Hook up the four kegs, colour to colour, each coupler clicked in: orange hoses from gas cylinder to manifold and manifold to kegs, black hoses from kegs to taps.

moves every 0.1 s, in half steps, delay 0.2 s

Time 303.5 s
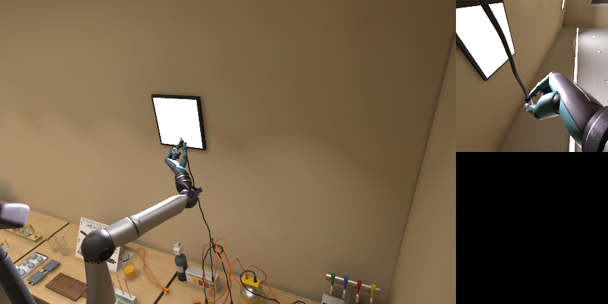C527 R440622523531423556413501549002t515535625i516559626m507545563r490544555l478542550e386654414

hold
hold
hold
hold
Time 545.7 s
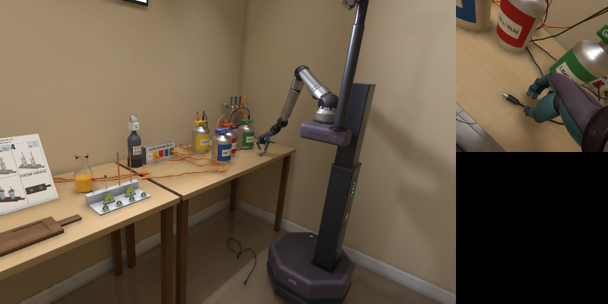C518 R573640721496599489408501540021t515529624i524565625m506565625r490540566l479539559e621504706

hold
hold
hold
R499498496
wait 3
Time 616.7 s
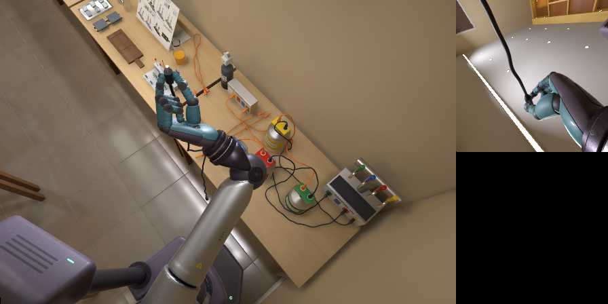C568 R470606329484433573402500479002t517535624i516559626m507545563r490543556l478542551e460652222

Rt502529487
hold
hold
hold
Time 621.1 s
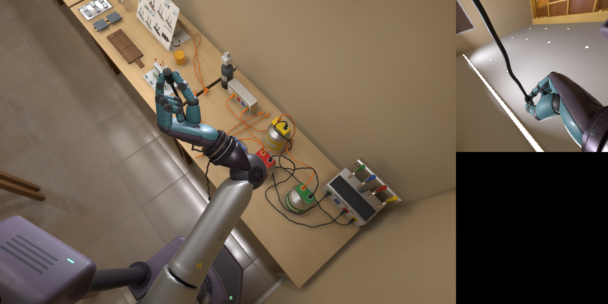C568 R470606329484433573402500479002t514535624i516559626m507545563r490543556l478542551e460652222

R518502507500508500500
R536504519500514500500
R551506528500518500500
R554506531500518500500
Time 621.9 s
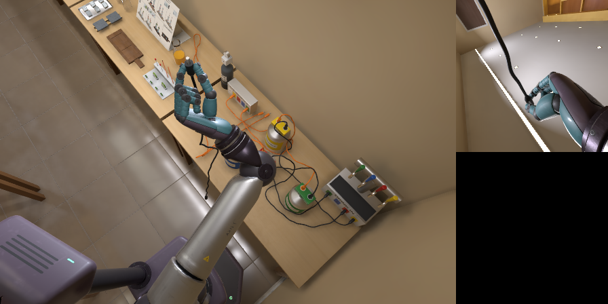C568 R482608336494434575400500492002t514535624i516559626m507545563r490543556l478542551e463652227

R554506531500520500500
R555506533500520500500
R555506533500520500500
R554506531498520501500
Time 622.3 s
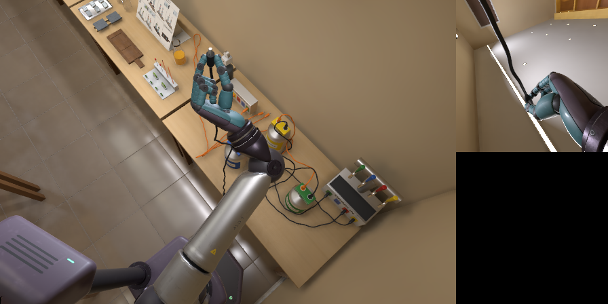C568 R490609341502434575400500502002t516535624i516559626m507545563r490543556l478542551e464652229

R554506531498520501500
R554504531498520501500
R555506533498520501500t503529487
R555506533500520500500
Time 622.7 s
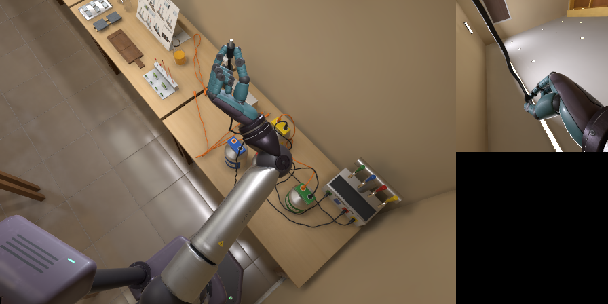C568 R500610348511435575401500514002t517535624i516559626m507545563r490543556l478542551e468652235

R554506531500520500500
R551506528500518500500
R536502519
hold
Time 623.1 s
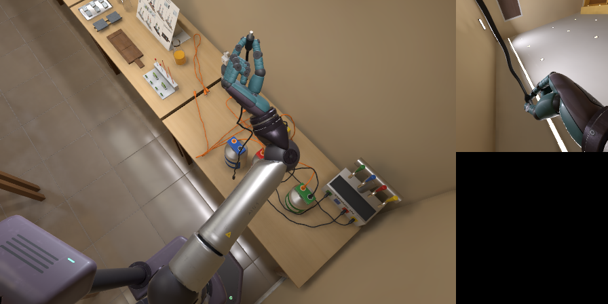C568 R508611353518435574403500524002t516535624i516559626m507545563r490543556l478542551e470652238

R506498500500504500500
Rt502529487
hold
hold
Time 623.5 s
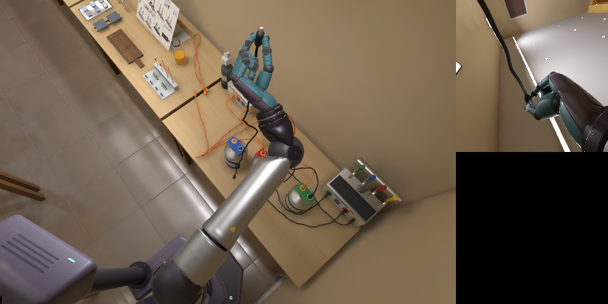C568 R512612356521436573404500528002t516535624i516559626m507545563r490543556l478542551e472653241

hold
hold
hold
hold
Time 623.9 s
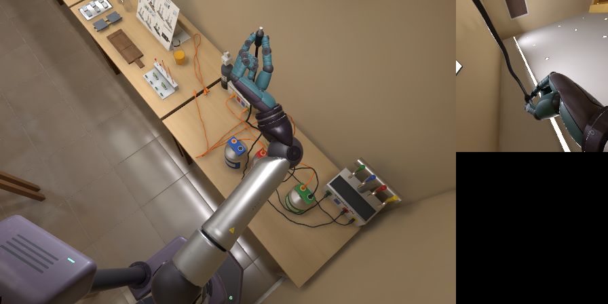C568 R512612356522436573404500528002t516535624i516559626m507545563r490543556l478542551e471652240

hold
hold
hold
hold
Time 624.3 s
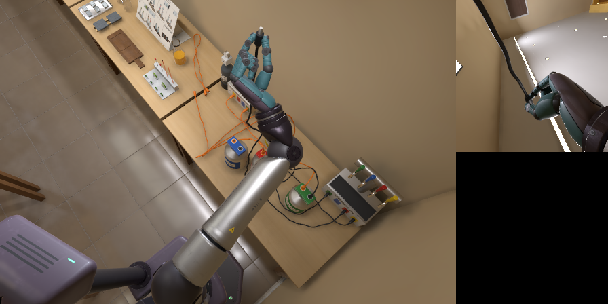C568 R512612356522436573404500528002t516535624i516559626m507545563r490543556l478542551e471652240

hold
hold
hold
Rt502529487
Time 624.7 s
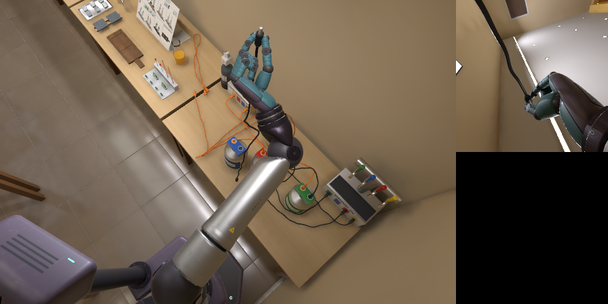C568 R512612356522436573404500528002t516535624i516559626m507545563r490543556l478542551e471652240

hold
hold
hold
hold
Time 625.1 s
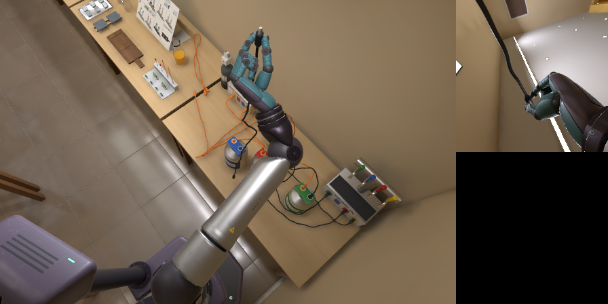C568 R512612356522436573404500528002t515535624i516559626m507545563r490543556l478542551e471652240

hold
hold
hold
hold
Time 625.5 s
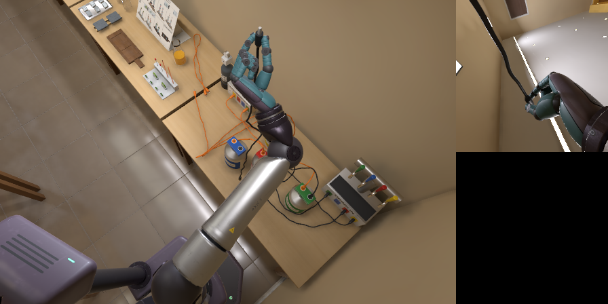C568 R512612356522436573404500528002t514535624i516559626m507545563r490543556l478542551e471652240

hold
hold
hold
hold
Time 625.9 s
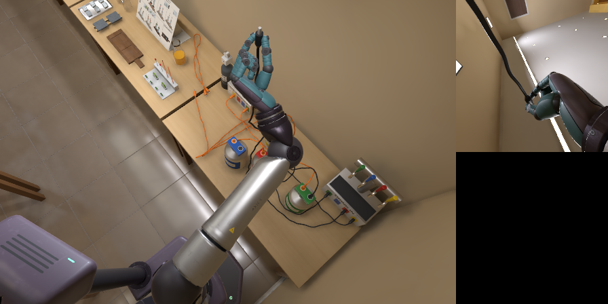C568 R512612356522436573404500528002t514535624i516559626m507545563r490543556l478542551e471652240

hold
hold
hold
hold
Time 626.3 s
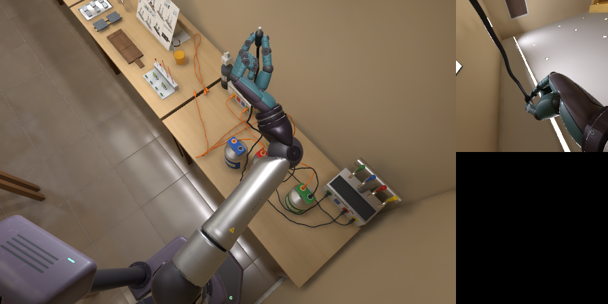C568 R512612356522436573404500528002t514535624i516559626m507545563r490543556l478542551e471652240

hold
hold
hold
hold
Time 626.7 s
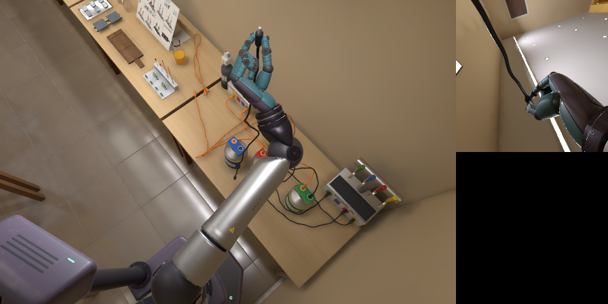C568 R512612356522436573404500528002t514535624i516559626m507545563r490543556l478542551e471652240

hold
hold
hold
hold
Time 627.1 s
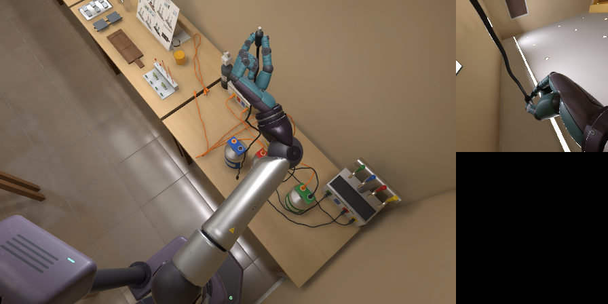C568 R512612356522436573404500528002t513535624i516559626m507545563r490543556l478542551e471652240

R501510493500498500500
R505524491
R510544487498496501500
R515560483
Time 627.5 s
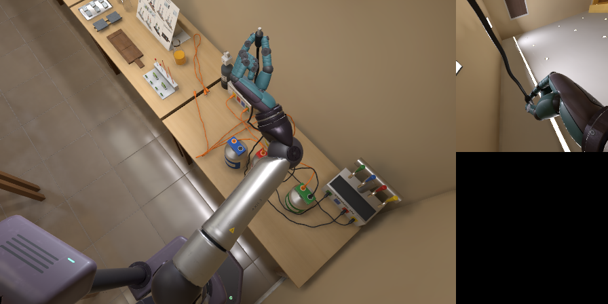C568 R512612356521436574404500528002t513535624i516559626m507545563r490543556l478542551e471652240

R520576476496496502500
R524586470494498502500
R532590463493500503500t505528488
R534590457493502503500
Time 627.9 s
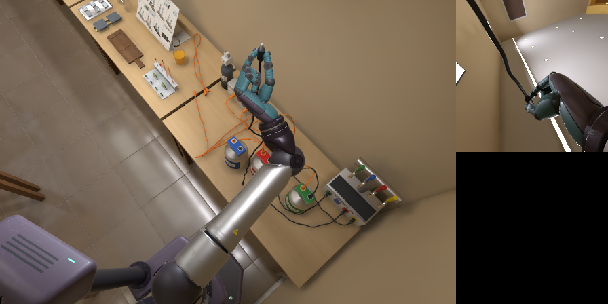C568 R515623354520437575403500526002t513535624i516559626m507545563r490543556l478542551e472652240

R542586450491504504500
R546582444491506504500
R550576440489506505500
R552572437490508507500
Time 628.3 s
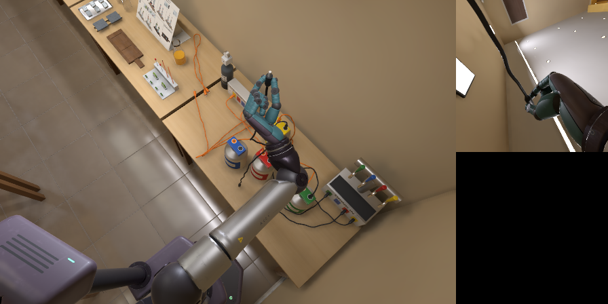C568 R522639346523441578404499528002t514535624i516559626m507545563r490543556l478542551e471652239

R553568434488510507500
R553568434488512507500
R552568433487512505500
R551572435487514505500
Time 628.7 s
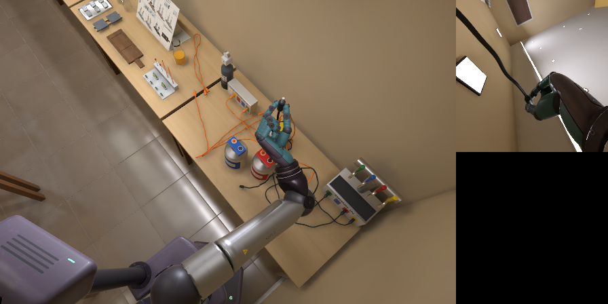C568 R530651336529447580406497533002t514535624i516559626m507545563r490543556l478542551e471652237

R550572438487516505500
R550572438488516507500
R548570439490518507500
R550572438490518507500t505525490i505473488
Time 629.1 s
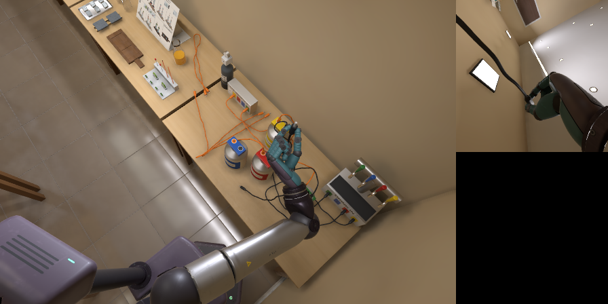C568 R538662328536453581408497540002t514535624i516559626m507545563r490543556l478542551e471652236

R548572439488520507500t505527488i505471486e507500510
R550572438488522507500t505526490i505473488
R548570439488522507500t504522492i504476490
R548568439488524507500t504525490i504474488
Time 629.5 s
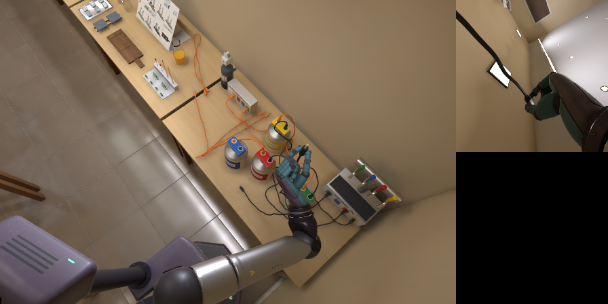C568 R546674318546460579413496549002t514535624i516559626m507545563r490543556l478542551e472652237

R545564442488522507500t504523491i504476489
R539556449490520507500t504521493i503479491
R531544461492516506500t503517494i502482493m500500499
R522532471493514505500t503514496i499485494
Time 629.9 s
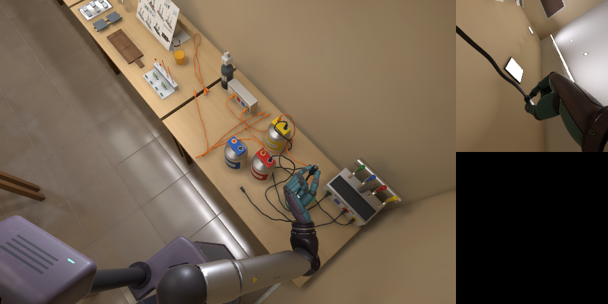C568 R555687308558468574421496561002t514534624i519559626m507545563r490543556l478542551e475652239

R512518482t505513496i494485494
R504508490t507514496i500485494
Rt505515495i502486495m500500501
hold
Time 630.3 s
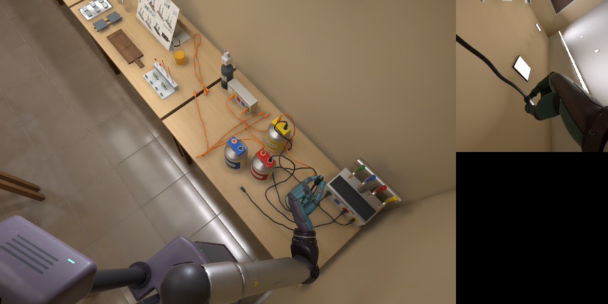C568 R558691304563471572424497565003t515533625i516559626m507545562r490543556l478542551e475653239

hold
hold
Rt501515495
R497498499
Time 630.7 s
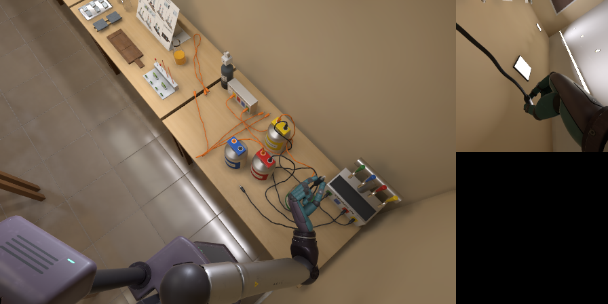C568 R559691304564471572425497566004t517533625i516559626m507545563r490543556l478542551e475653239

hold
hold
hold
hold
